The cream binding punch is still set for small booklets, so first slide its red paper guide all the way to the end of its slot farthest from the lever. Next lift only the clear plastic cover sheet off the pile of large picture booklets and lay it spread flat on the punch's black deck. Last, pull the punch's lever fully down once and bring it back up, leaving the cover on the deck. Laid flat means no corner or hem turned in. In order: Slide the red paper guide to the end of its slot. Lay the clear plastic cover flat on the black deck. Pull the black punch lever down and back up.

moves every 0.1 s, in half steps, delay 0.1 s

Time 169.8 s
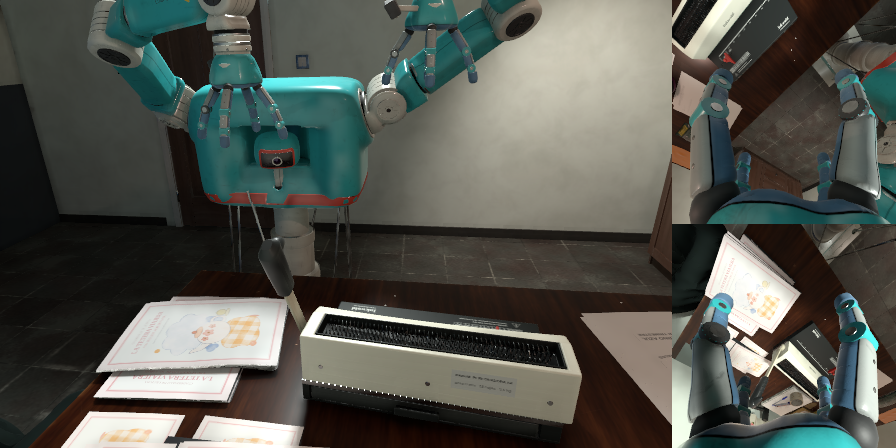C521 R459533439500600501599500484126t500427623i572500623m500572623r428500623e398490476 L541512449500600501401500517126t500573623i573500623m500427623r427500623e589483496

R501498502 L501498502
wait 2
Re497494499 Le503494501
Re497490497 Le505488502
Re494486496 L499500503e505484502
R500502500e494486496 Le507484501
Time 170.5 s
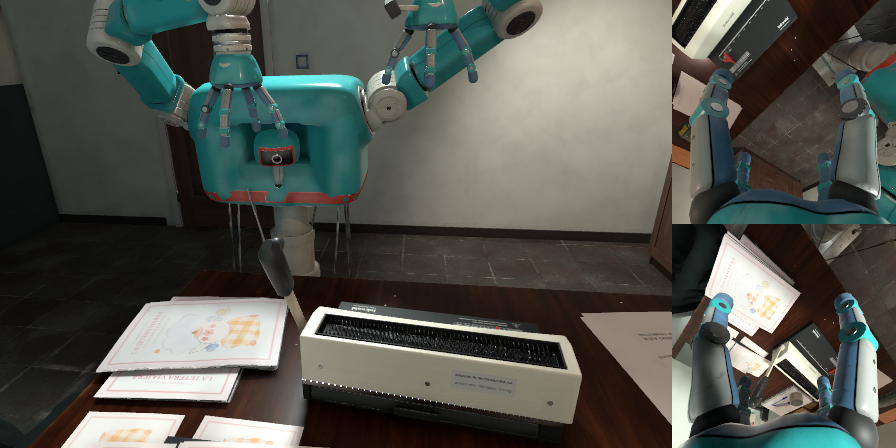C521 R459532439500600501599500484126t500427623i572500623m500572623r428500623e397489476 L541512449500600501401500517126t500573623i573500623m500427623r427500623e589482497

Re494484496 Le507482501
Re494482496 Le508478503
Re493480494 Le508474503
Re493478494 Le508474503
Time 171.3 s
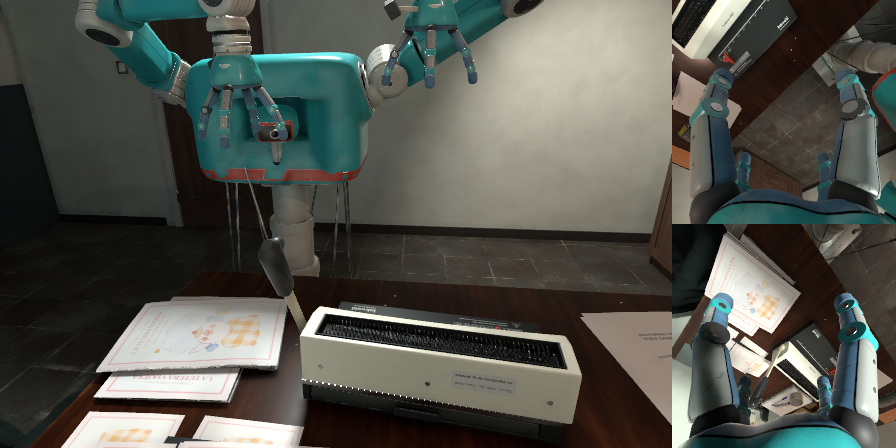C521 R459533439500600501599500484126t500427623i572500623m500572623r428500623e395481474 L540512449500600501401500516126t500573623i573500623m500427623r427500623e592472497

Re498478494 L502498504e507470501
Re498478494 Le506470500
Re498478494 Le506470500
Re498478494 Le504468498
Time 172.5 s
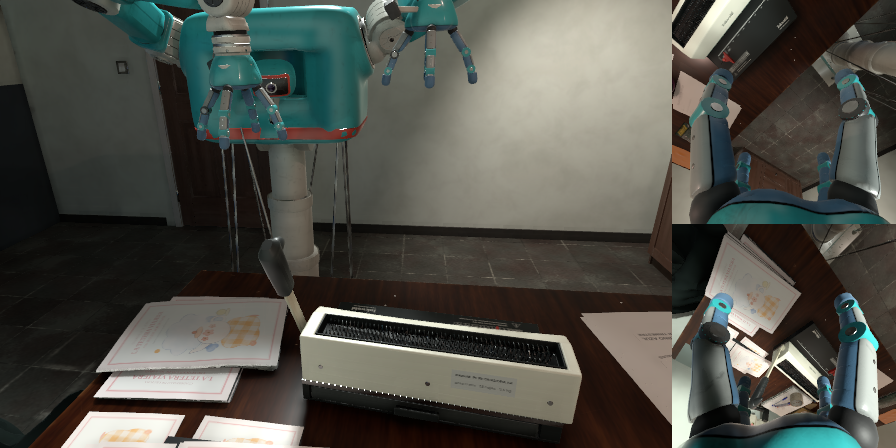C521 R459533439500600501599500484126t500427623i572500623m500572623r428500623e394468470 L541512449501600501401501516126t500573623i573500623m500427623r427500623e595452496

hold
hold
hold
hold
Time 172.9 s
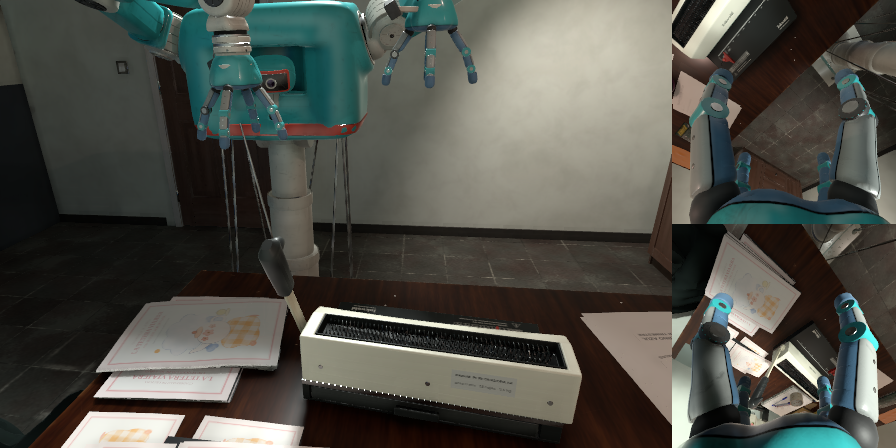C521 R459533439500600501599500484126t500427623i572500623m500572623r428500623e395467470 L541512449501600501401501516126t500573623i573500623m500427623r427500623e595451496

hold
Li503500499r497500499
Li510500495r490500495
Li515500492r485500492
Li514500492r486500492
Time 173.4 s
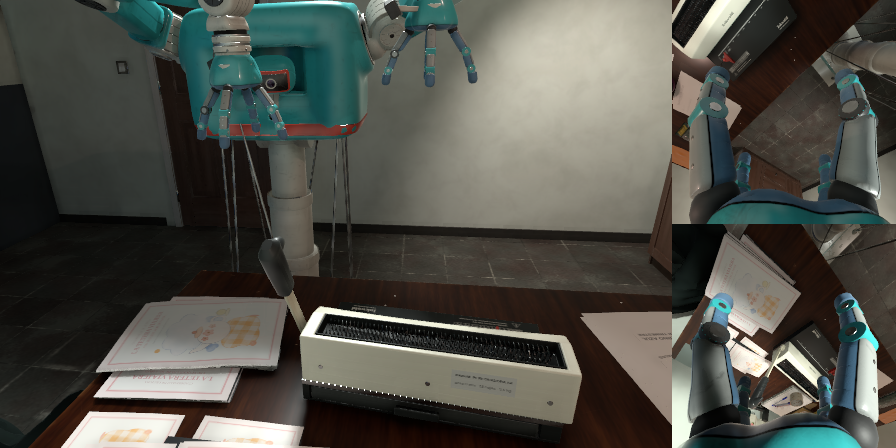C521 R459533439500600501599500484126t500427623i572500623m500572623r428500623e395467470 L541512449501600500401501516126t500573623i578500621m500427623r422500621e595451496

Li511500493r489500493
Li509500493r491500493
Li507500494r493500494
hold
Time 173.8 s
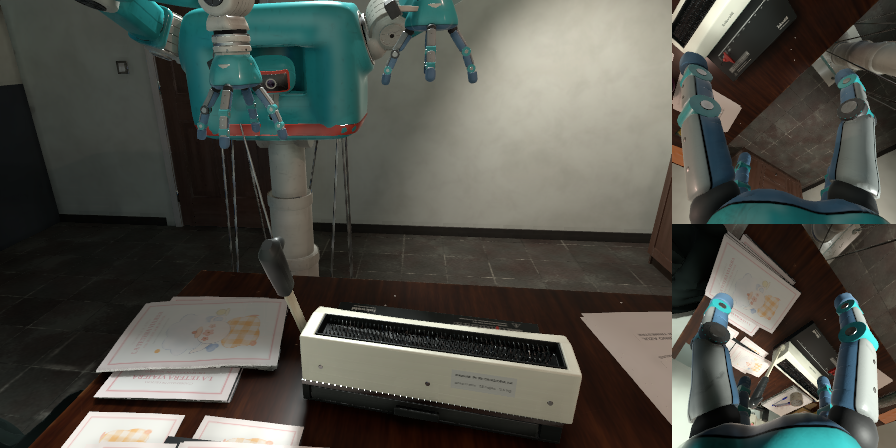C521 R459533439500600501599500484126t500427623i572500623m500572623r428500623e394467470 L541512449501600500401501516126t500573623i592500612m500427623r408500612e595451496

Lt500497500i503500497m500503500r497500497
R493496505 L500502500501498502500t500489500m500511500
R485496506 L503512497501494502500t500488500m500512500
R472498510 L505526491498486501500t500489500m500511500e503514492
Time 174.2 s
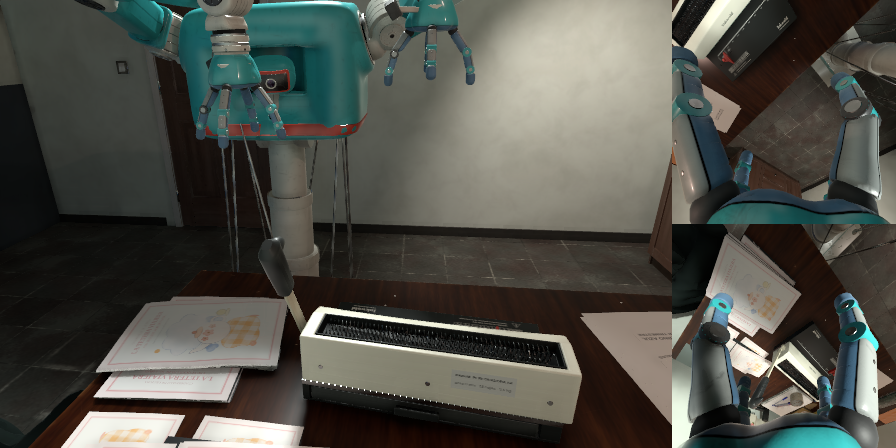C521 R458533440500600501599500484126t500427623i572500623m500572623r428500623e394467470 L541513449500600501401500515118t500566624i596500609m500434624r404500609e595451496

R456498514 L507538486498480501500t500498501i500500501m500506501r500500501e505520487
R438498517 L509552481499472503500t500505500m500501500e504522483
R429498521 L512564476499466503500t500501499m500501499e502524480
R421498524 L513570475499464503500t500498499m500501499e502524478
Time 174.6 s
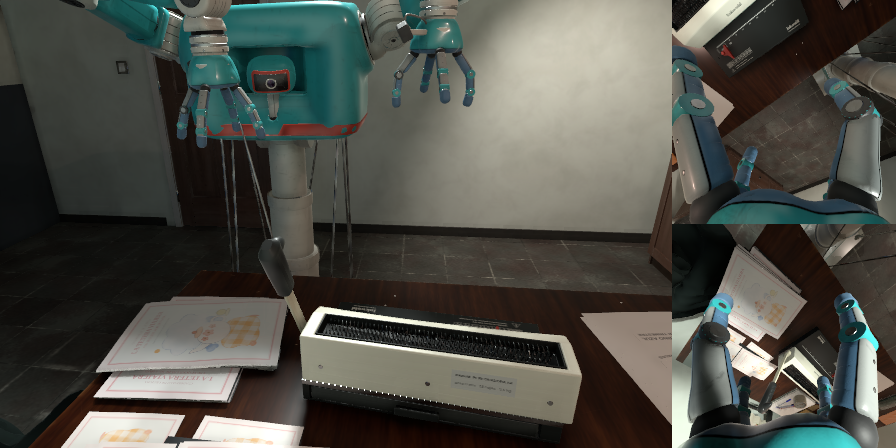C521 R447533443500600500599500484126t500427623i572500623m500572623r428500623e384465471 L542523445499600500400499497108t500563624i596500609m500442624r404500609e595454493

R421496524 L513570475497464503500t500495499e499522477
R421496524 L513572475497464503500t500488501i498500501m500516501r502500501e496520474
R421498524 L513572475499464503500t500498500i501500499m500499500r499500499e492518471
R420498522 L513572473499462503500i501500499m500497500r499500499e491520467
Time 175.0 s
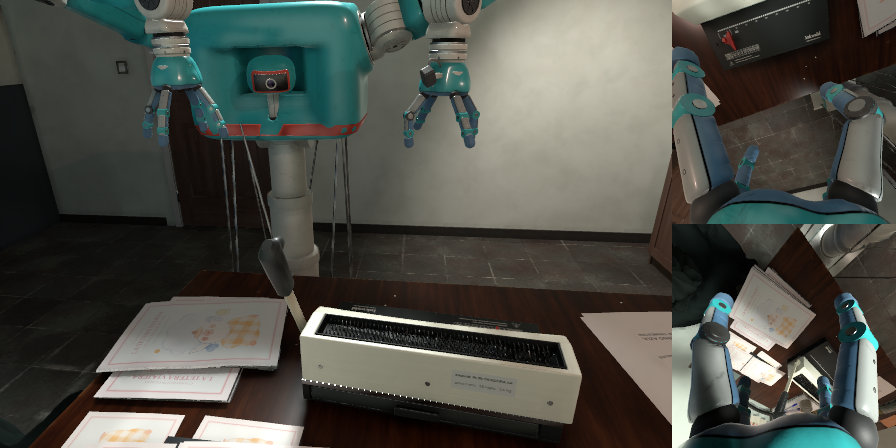C521 R430533448500600500599500484126t500427623i572500623m500572623r428500623e368463476 L545539439497600499405497470092t500554624i594500610m500449624r406500610e595459488

R420498522 L513570473496462502500e493526468
R420498522 L513572473496464502500e491528467
R421498524 L513572475499464503500
R427498522 L513572475499462503500
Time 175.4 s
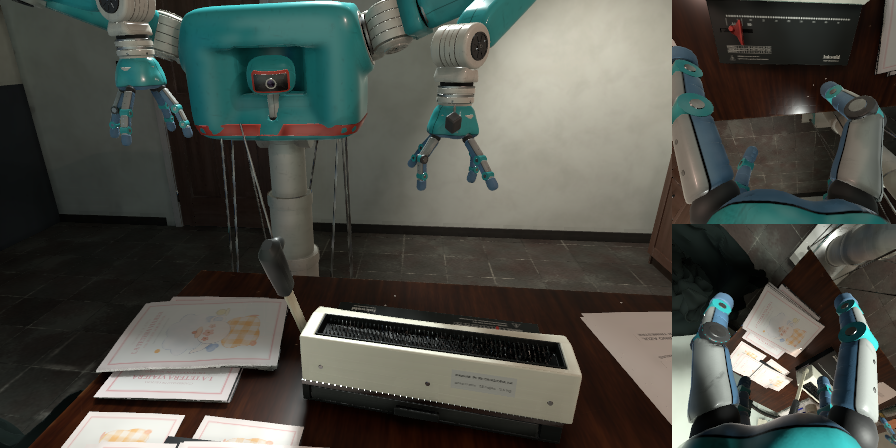C521 R413533452500600500599500484126t500427623i572500623m500572623r428500623e352463485 L548556432497600496416495445101t500557623i596500609m500443623r404500609e593464481

R437496520 L513572473497462503500
R454496515 L515572472497462503500
R470496510 L515572474499464503500
R483498507 L515572472499464503500
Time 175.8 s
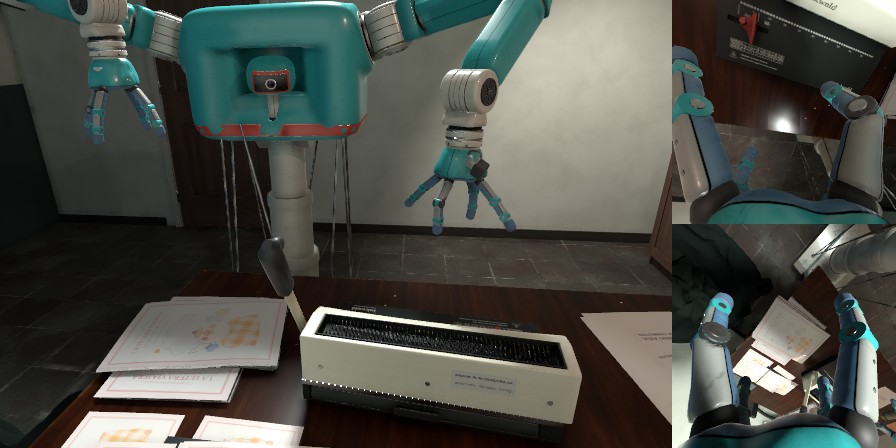C521 R400533456500600500599500484126t500427623i572500623m500572623r428500623e341464495 L551574425496600494438493422102t500557623i596500609m500442623r404500609e588473471

L513572473497464503500
L513572473496464502500e475542465
L516572476498466501500e474542468
L517570478499470503500
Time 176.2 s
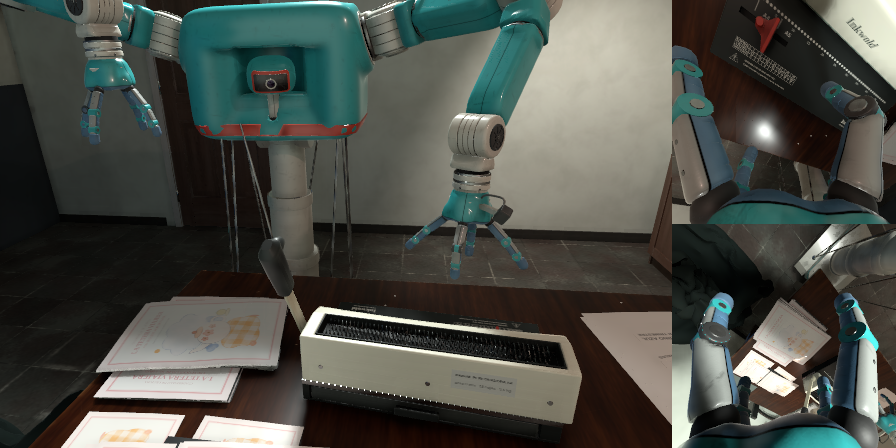C521 R399533456500600500599500484126t500427623i572500623m500572623r428500623e340464496 L554588420497600492459491409102t500557623i596500609m500442623r404500609e584480465

L517570482498478501500
L516562487498486501500
L514550492498492501500
L512534497
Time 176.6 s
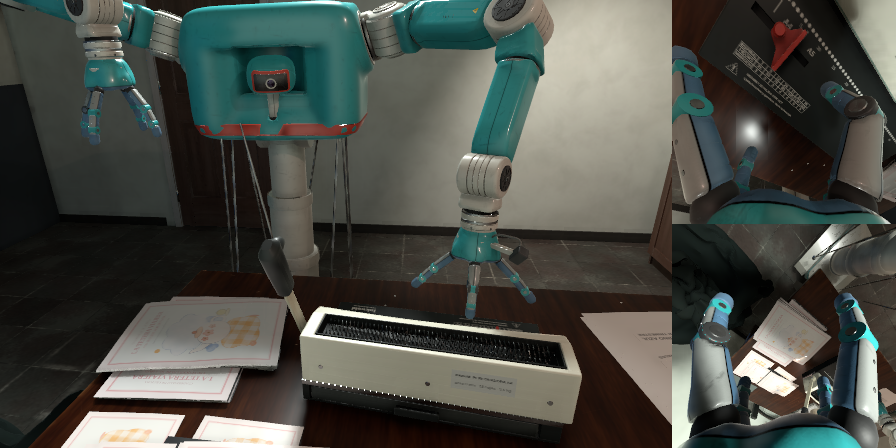C521 R399533456500600501599500484126t500427623i572500623m500572623r428500623e340463495 L558603416497600491473491404102t500557623i596500609m500442623r404500609e580492460

L508522499
L504510500
hold
hold
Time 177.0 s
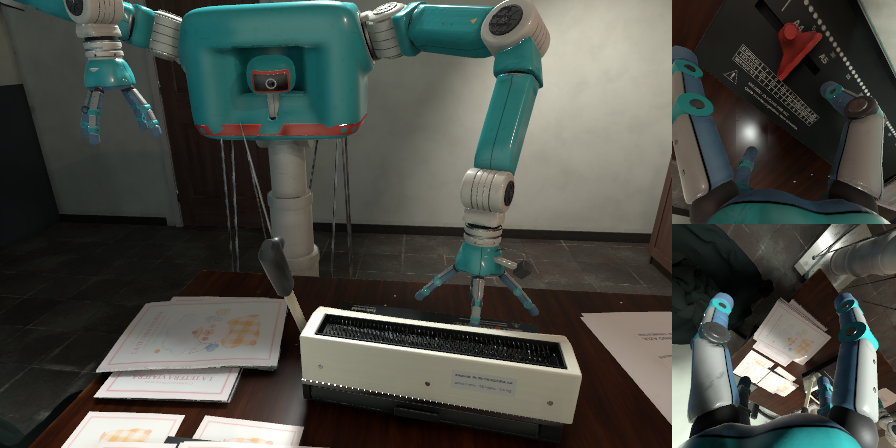C521 R399533456500600500599500484126t500427623i572500623m500572623r428500623e340463495 L559608416497600491473490404102t500557623i596500609m500442623r404500609e579497460

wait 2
L501496502
R499494503 L501494502
L501494502
hold
R501498502
